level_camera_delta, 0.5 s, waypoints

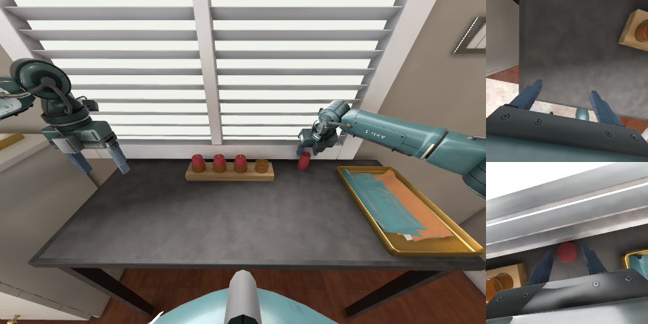R 249 358 519, 1 90 44, 100 0 -1, 54. L -357 270 320, 1 100 1, 100 -1 -1, 90. Base. Head 0 38. Camera 435, 0 62 79, 100 0 0

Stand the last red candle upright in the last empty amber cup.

R500518500 L500500500 B500500500 E499500
